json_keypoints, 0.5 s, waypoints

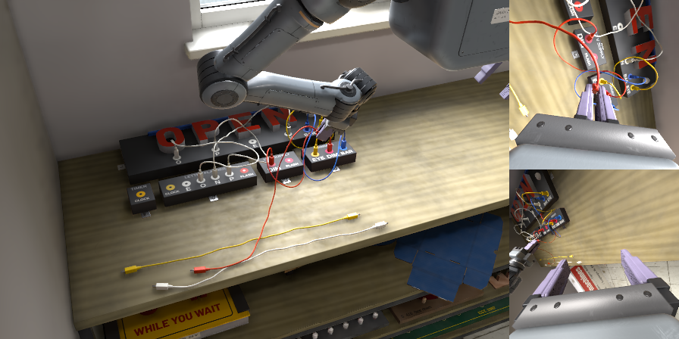R 210 -320 240, 13 51 -85, -18 -83 -53, 94. L 301 130 136, 45 14 -88, 81 -48 34, 11. Base. Camera -694 686 897, 74 -27 -62, -34 -94 0
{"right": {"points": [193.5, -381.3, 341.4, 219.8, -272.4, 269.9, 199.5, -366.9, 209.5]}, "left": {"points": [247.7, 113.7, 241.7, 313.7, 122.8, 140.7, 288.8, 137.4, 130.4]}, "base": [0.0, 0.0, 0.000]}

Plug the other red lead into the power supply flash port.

{"right": {"points": [193.8, -381.2, 341.4, 220.0, -272.3, 269.8, 199.7, -366.8, 209.4]}, "left": {"points": [288.7, 133.7, 209.1, 357.5, 158.7, 113.5, 344.0, 173.3, 109.8]}}
